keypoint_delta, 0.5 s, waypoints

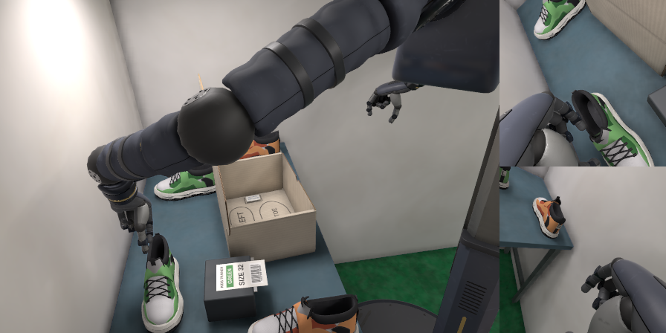R 387 518 1097, -11 99 9, -77 -14 62, 37, tips 15 11 124, 15 83 125, 6 44 74, -10 40 66, -21 39 59. L -272 543 593, 6 93 -36, 14 -37 -92, 25, tips 15 -19 124, 16 -74 125, 6 -43 75, -10 -40 66, -21 -39 59. Base. Camera 718, -4 53 85, 100 8 0

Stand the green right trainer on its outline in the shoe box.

R500500500504501497497500503i500500500m500500499r500500500l500500500 L500569499498499494496502502t500500500i500500500m500500500r500499500l500500500 B500500500
